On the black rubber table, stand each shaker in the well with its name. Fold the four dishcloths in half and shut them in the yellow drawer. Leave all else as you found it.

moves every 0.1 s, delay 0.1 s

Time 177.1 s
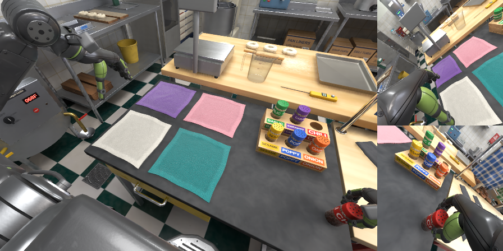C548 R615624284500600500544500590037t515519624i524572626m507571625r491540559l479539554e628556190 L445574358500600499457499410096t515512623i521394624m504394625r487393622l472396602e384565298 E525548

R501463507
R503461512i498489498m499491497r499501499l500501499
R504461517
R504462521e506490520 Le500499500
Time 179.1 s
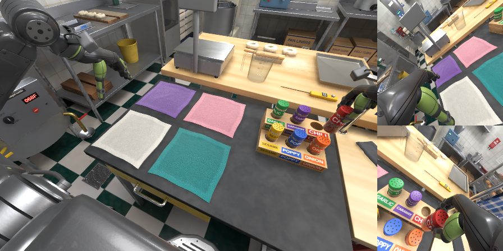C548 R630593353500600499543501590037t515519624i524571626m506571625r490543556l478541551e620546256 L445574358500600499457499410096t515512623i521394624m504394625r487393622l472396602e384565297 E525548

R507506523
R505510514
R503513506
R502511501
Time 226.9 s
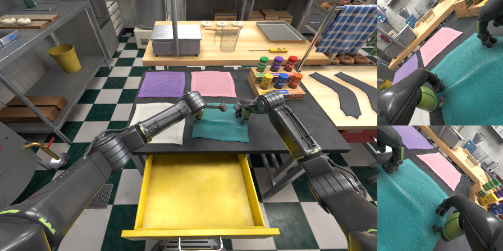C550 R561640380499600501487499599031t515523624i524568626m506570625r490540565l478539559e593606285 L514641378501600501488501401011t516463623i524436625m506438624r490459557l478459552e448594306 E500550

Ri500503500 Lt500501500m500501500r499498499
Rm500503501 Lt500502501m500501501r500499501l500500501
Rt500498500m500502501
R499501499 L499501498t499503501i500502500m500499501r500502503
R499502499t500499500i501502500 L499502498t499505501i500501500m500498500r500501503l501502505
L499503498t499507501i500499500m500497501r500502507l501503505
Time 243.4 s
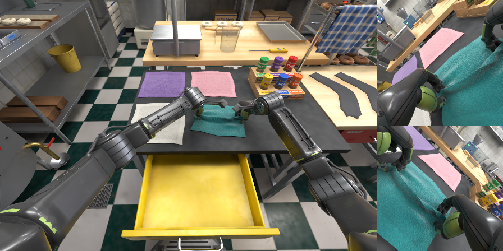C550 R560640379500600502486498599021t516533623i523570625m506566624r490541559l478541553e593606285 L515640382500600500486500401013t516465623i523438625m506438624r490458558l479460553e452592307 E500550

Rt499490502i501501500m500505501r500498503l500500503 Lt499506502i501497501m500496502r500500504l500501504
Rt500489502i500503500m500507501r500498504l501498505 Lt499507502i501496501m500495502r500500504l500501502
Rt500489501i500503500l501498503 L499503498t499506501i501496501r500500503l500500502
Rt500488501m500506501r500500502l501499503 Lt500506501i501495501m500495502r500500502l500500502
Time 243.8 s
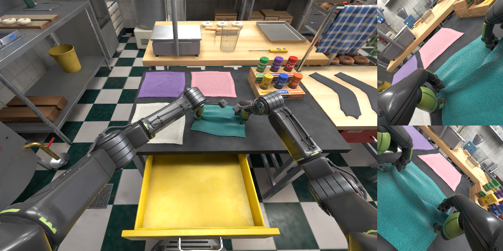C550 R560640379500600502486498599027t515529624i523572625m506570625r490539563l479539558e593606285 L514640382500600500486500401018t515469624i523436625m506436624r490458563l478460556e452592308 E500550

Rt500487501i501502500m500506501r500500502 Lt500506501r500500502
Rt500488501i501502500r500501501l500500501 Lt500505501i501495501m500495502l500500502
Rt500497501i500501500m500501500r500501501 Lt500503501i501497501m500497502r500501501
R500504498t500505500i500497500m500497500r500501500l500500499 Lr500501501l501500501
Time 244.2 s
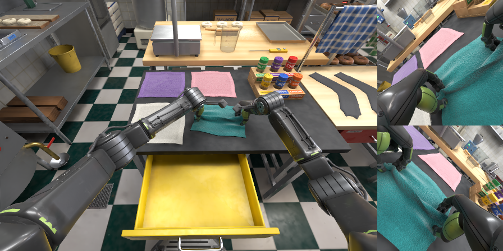C550 R561640379500600501486499599034t516523624i524572625m506572625r490540565l479539560e593606285 L514641382500600500486500401022t515472625i524435625m506435625r490459565l478460559e452592308 E500550

Rt501513498i499494499m500494499r500501498l501500497 Lt500502500m500497501
Rt501520495i499490498m500491497r500500497 Ll501501501
Rt502525492i499487497m499489496r500500497l501500497 Lt500498499i500499500m500499500
Rt502520493i499487497m499490497r500500497l501500497 L499503499t500491498i500503499m500503499r500500499l500500499
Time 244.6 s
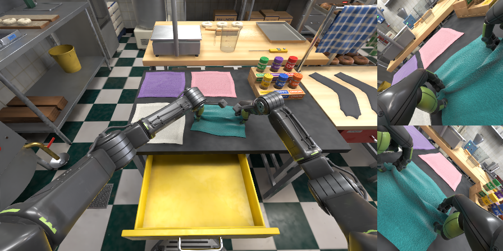C550 R561640379500600501486499599010t516541620i523568624m506564622r490540563l479539556e593606285 L514641382500600500486500401022t515473624i524436625m506436625r490459566l479461560e452592308 E500550

R500503497t501508498i499490498m500494499r500500497 Lt501483496i499506499m500507498r500500497l500500497
R500503496t500499502i500495500m500498501r500500497l500500498 Lt502476492i499510497m500510496
R500504496t499496502i500496500m500499501r500501497l500500498 Lt502482494m500509497r500500497l501500497
Rt499494503i500497500m500499501l500501498 Lt501490496i499507498m500506498r500500497
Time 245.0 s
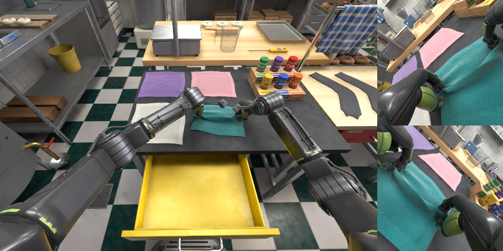C550 R560640379500600502486498599005t517543620i523565624m506562623r490540559l479539553e593606284 L514641382500600500486500401005t516459621i524439624m506439623r490460563l479461557e452592307 E500550

Ll501499498
Rt499493502i500498500m500501501r500500502l500500501 L499503497t501493497r500500497l500499498
Rt499493502i500502500m500502501r500499508l500499507 Lt502488495i499509497m499509497l500500498
Rt500499501i500499500m500499500r500500506l500499506 Lt502484493i498512496m499511496r500499497l500500498
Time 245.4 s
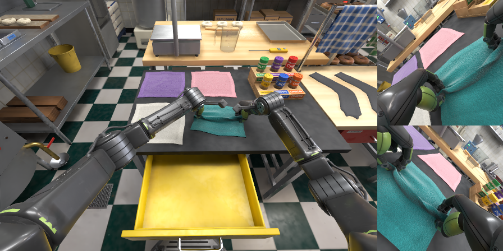C550 R560640379500600502486498599011t516538622i523565625m506562624r491540561l479539555e593606284 L514641382500600501486501401004t516458621i524439624m506439624r490460559l479460554e452592307 E500550

Rt500505499i500497499m500497499r499501501l500501501 Ll500499498
Rt501510497i500494499m500495498r500500497l501501497 L499504497t502485494i498511497
Rt501515494i499491498m500493497r500500497 Lt503479490i498514495m499514494r499499499l500499499
Rt503522489i498486496m499488495r500500497l500501498 Li498515495r499499499l500499499
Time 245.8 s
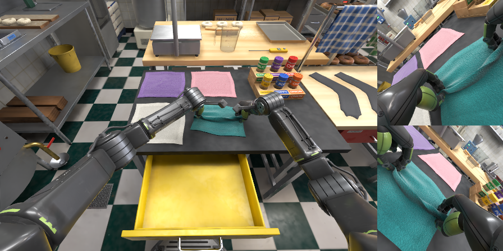C550 R560640379500600502486498599004t516544621i523564625m506560623r490540561l479540555e593606284 L514641383500600501486501401003t515457621i523440625m506440624r490458557l478459552e452592307 E500550

Rt503524488i498484495m499487495r500500497l500500498 Lt504475487i498517494m499516493
R500504496t504524487i498484494m499486494l500500498 Lt504474486i497517493r500499499
Ri498484495r500501497l500501498 Lt504473486i497517493m500516493
Rt504525486i498483494m500485493l500501498 L499503497i497518493
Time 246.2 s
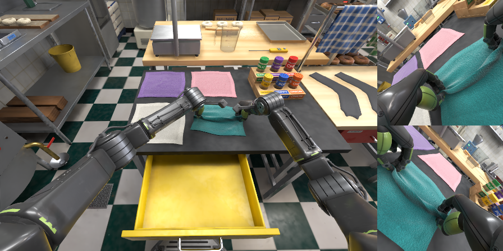C550 R560640379500600502486498599002t515545621i523564624m505560623r490541558l479540553e593606284 L515641382500600501486501401001t515457621i523440625m505442624r490457556l478458551e452592307 E500550

hold
R500505496i498482494r499501499l500501499 L499504497t504472485m498517492
Li497519492m498517492
Rr500501499
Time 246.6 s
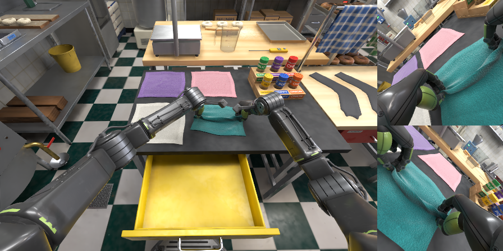C550 R560640379500600502486498599002t516545621i523563625m506559624r490542556l478542551e593606284 L514640383500600501486501401000t516457622i524440625m502444624r490457556l478458551e452592307 E500550

Rm499484493r500501499 L499503497
hold
hold
Rt504526486
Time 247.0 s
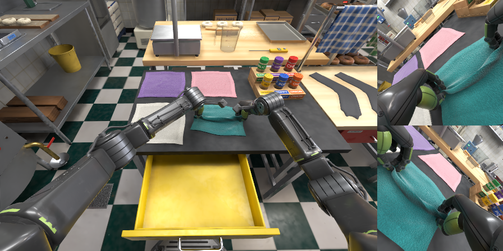C550 R560640379500600502486498599001t515545621i522563625m504559624r490543556l478542551e593606284 L514640383500600501487501401000t517457622i526441625m505444624r490457556l478458551e452592307 E500550

R501504496 L500502497
R501500496 L500498497
R501495496i499481493 L501493497
R500488497 L501487497t503471484
R500481499t504527485m501484492 L500481497m500516491
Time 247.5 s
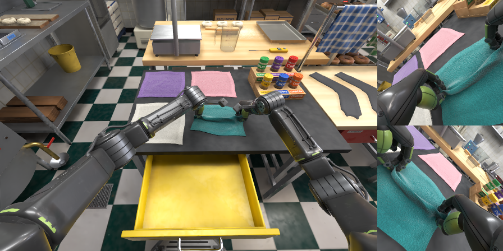C550 R560638378500600500486500599001t515544622i524562625m504559624r490543556l478542551e593606284 L514638382500600500486500401000t517457622i526441625m505444624r490457556l478458551e451592307 E500550

R499475500 L498476496
R498472500499500500500 L498472494i494519492
R499469500 L499469493m496516492
R499468500499499500500 L500469492
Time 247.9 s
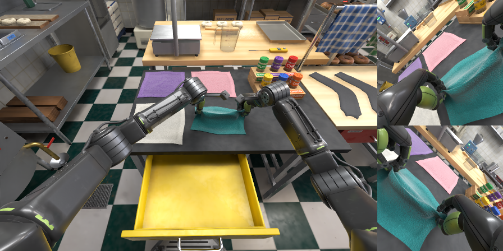C550 R561627378500600500486500599001t516544622i525562625m505559624r490543556l478542551e594602288 L514627380500600500486500401000t517457622i523441625m506444624r490457556l478458551e449589309 E500550

R499469500 L499469491t503470484i497520492
R498471498499500499500 L498471489499500500500m504512493
R495476492 L494477485
R490483485499500500500 L491484480m502513492e487498501
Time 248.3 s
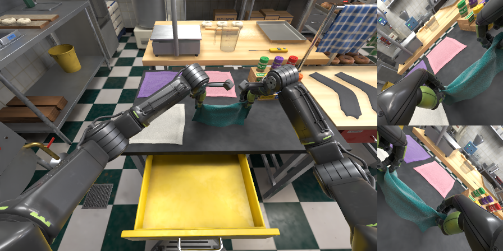C550 R560615377501600498486502599001t516544622i525562625m505559624r490543556l478542551e594598291 L513615375500600499486499401000t520456622i521440626m508446624r490457556l478458551e447586310 E500550

R487491478 L488492476i499522491
R485496474t504528485 L485496473m499515492
R485498472 L484499472m502509495
R484498472 L484499472t500473485m502505498
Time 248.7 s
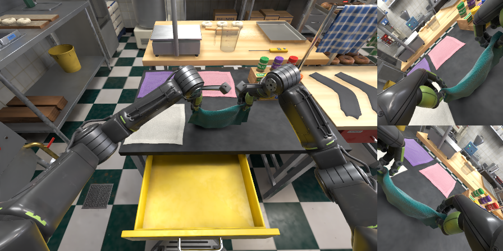C550 R554613367500600498486502599001t516544622i525562625m505559624r490543556l478542551e596600288 L508613365500600500486500401000t521453621i531442626m504455619r490457556l478458551e438589308 E500550

R483499472m500483492 L484500472i490519492
R483499472 L484499472i489520492m500507496
R484499471 L484499472t498473485m498509495
R484498471t503528484i496482493m499483491 L484499471t499473484i490523491m498509495
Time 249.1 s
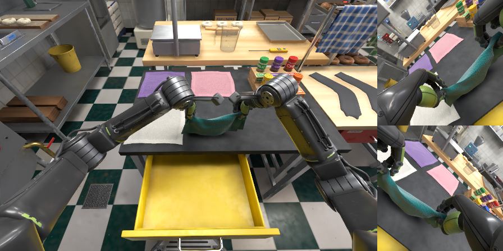C550 R547613355500600498486502599001t517544622i525562625m506559625r490543556l478542551e596604285 L501613353500600500486500401000t520452621i527440627m505454621r490457556l478458551e430594305 E500550

R484498472 L484499472
R483499472 L484499472t501473484i494525490e482504492
R483499472 L484499472500500501500i496526489
R484499472 L484500472
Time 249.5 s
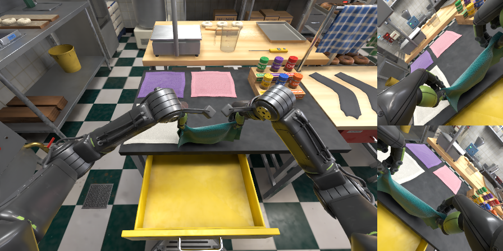C550 R541613343500600498486502599001t516544622i524562625m505558625r490543556l478542551e595607282 L494613341500600500486500401000t522452622i526439627m506454621r490457556l478458551e422596301 E500550

R485500473 L485500472m499509495
R486502474 L486503474
R489508479 L489509480
R492515485 L493515485
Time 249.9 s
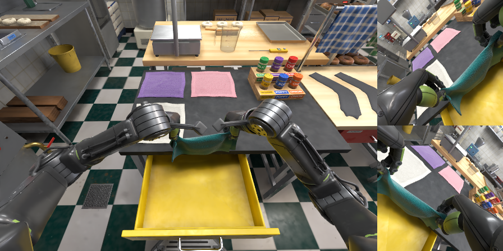C550 R535615333500600498486502599001t516544622i524562625m505558625r490543556l478542551e593610280 L488615331500600500486500401000t520452622i524438627m505455621r490457556l478458551e417599296 E500550

R496520491 L496520491
R499522494 L498522495
R500520497 L499521497
R500517498 L500518498
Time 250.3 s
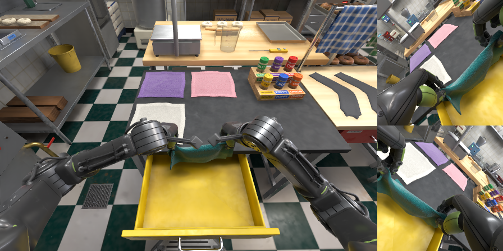C550 R534624330500600498486502599001t516544622i524562625m505558625r490543556l478542551e594613273 L487624328500600499486499401000t520452622i524438627m505455621r490457556l478458551e413603291 E500550

R500515497 L500515498
R501511497 L499511498
R501506498 L499505498
R500501500
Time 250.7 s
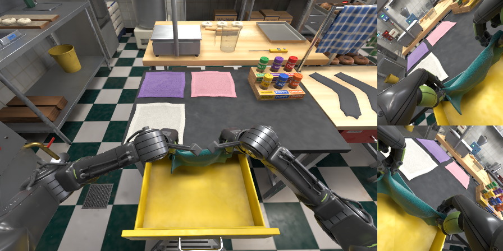C550 R534629330500600498486502599001t516544622i524562625m505558625r490543556l478542551e596615270 L487629328500600499486499401000t520452622i524438627m505455621r490457556l478458551e413605288 E500550

hold
hold
hold
hold
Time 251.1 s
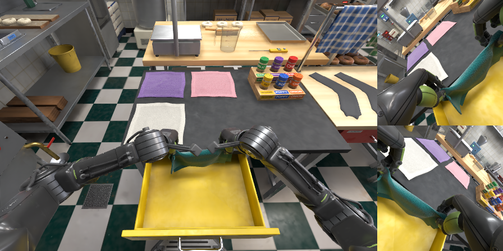C550 R534629330500600498486502599001t516544622i524562625m505558625r490543556l478542551e595615270 L487629328500600499486499401000t520452622i524438627m505455621r490457556l478458551e413605288 E500550

L500499500
L501499500
hold
hold
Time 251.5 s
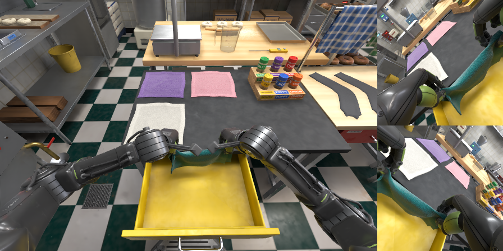C550 R534629330500600498486502599001t516544622i524562625m505558625r490543556l478542551e595615270 L488629328500600499486499401000t520452622i524438627m505455621r490457556l478458551e413605288 E500550

hold
hold
hold
hold
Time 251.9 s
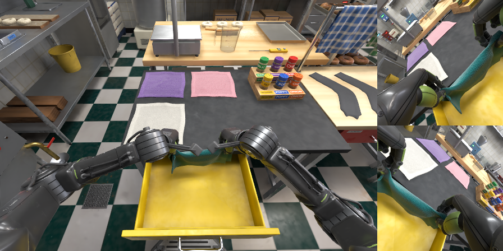C550 R534629330500600498486502599001t516544622i524562625m505558625r490543556l478542551e595615270 L488629328500600499486499401000t520452622i524438627m505455621r490457556l478458551e413605289 E500550

hold
hold
hold
hold
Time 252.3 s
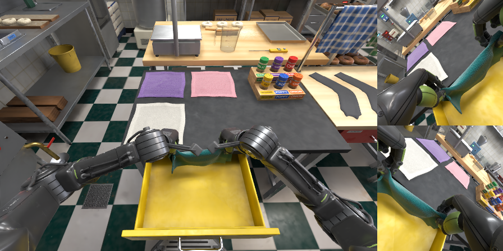C550 R534629330500600498486502599001t516544622i524562625m505558625r490543556l478542551e595615270 L488629328500600499486499401000t520452622i524438627m505455621r490457556l478458551e413605289 E500550

R500504499501498499500 L499505499500504500500
R499509498501497499500 L499510499500508500500e489496496
R499513498501497500500 L499513498500510500500
R499514499501496501500 L499514499500511500500
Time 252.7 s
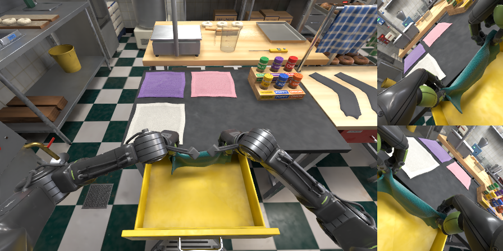C550 R534633330501600499482501598001t516544622i524562625m505558625r490543556l478542551e597615268 L488633328500600499477499403000t520452622i524438627m505455621r490457556l478458551e409604287 E500550

R500515499501496500500 L499515498500512500500
R500514499501496500500 L498515499500512500500
R500514499501497500500 L499515499500511499500
R500514498500497500500 L499514498500509499500
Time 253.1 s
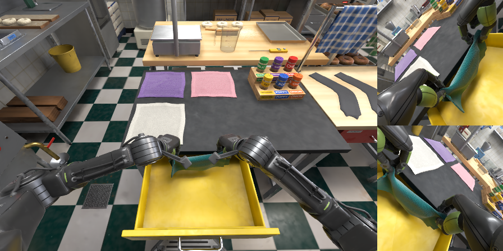C550 R534639330501600500477500597001t516544622i524562625m505558625r490543556l478542551e599616264 L487640328500600499460499408000t521452622i524438627m505455621r490457556l478458551e404604284 E500550

R500515497500498500500 L499514497501505500500
R500515497 L499515497
R500514497 L500515498
R500514497 L500515497
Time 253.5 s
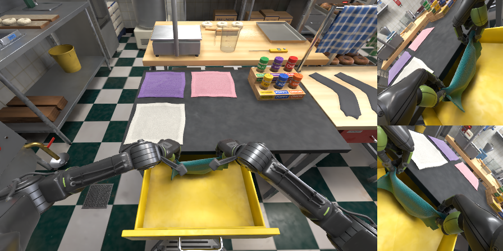C550 R534646329501600500475500597001t516544622i524562625m505558625r490543556l478542551e599616260 L487647327500600500456500410000t521452622i524438627m505455621r490457556l478458551e403605281 E500550

R500515497 L500514497
R501517498e502501495 L499514497
R501519497e502501495 L500514496
R502520496i497481493 L500513495
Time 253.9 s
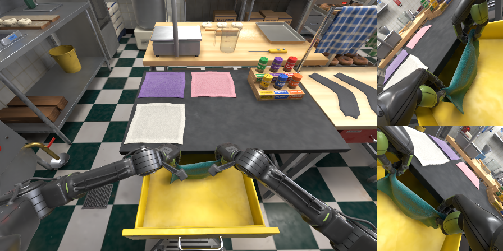C550 R534650329500600504475496597001t516544622i524562625m505558625r490543556l478542551e600617259 L487653326500600500456500410000t521452622i524438627m505455621r490457556l478458551e404607279 E500550

R502521492 L500511493
R502522489 L500510491
R500509488t503526486i498483493m500485492 L500508488
R500506485t502520491i498486495m500489494l500500499 L500508485
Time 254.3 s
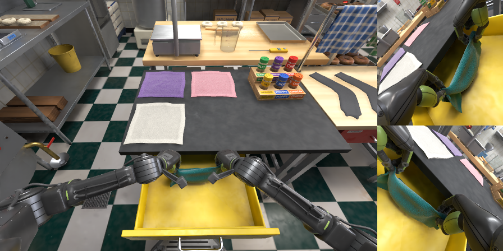C550 R534657323501600500475500597001t516544622i523562625m505558625r490543556l478542551e601617252 L487657321500600500456500410000t521452622i524438627m505455621r490457556l478458551e403609274 E500550

R500506484t501512495i499491497m501492496r500501499 L499507484
R500507485t501511496m501493497 L499507485e498501494
R500508486 L500508487500498500500
R500507487500501500500 L500508487500496500500
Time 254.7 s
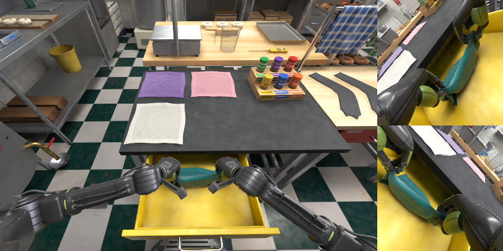C550 R534661318501600500475500597002t516543622i524562625m506558625r490544555l478542550e602618248 L487661315500600500457500409000t521452622i524438627m505455621r490457556l478458551e402611272 E500550

R500507486l501500501 L500508486500494500500
R500507486500501500500r500500501 L500508485500494500500
R500508486500502500500 L500508485500494500500
R500508486 L500507486500494500500
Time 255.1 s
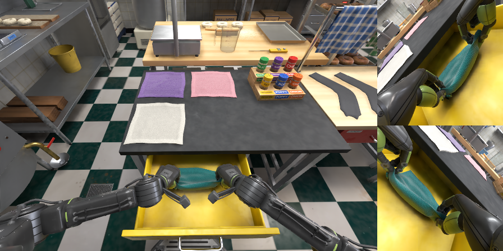C550 R534664312501600500477500597002t516543623i524562625m506558625r490544556l478542551e602618243 L487665309500600500466500406000t520452622i524438627m505455621r490457556l478458551e404615266 E500550

R500507486500501500500 L500507486500494501500
R500507487m500492496 L500508486500495501500
R500508487 L500509487
R500509487 L499509487
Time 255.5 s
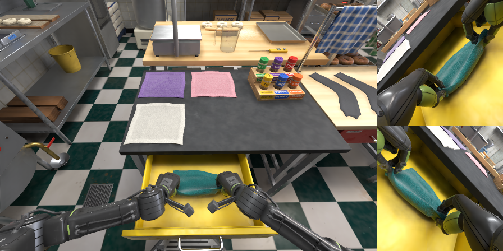C550 R534668306501600500478500598002t516543623i524562625m506558625r490544556l478542551e602618238 L487668304499600500472499404000t520452622i524438627m505455621r490457556l478458551e405618262 E500550

R500508487 L499508488
R500507489 L500507489
R500506491 L500507490
R500505492 L500506492
